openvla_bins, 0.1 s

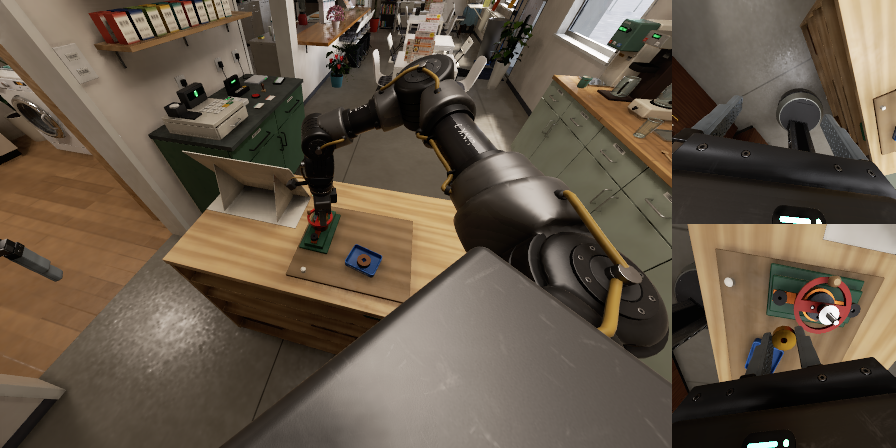R -44 -20 737, 0 65 76, -12 -75 65, 31. L -542 112 368, 0 65 76, 82 -43 37, 110. Head -35 49. Camera 712, 0 -65 -76

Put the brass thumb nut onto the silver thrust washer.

125 117 132 129 124 124 1 128 128 128 128 128 128 255 128 128
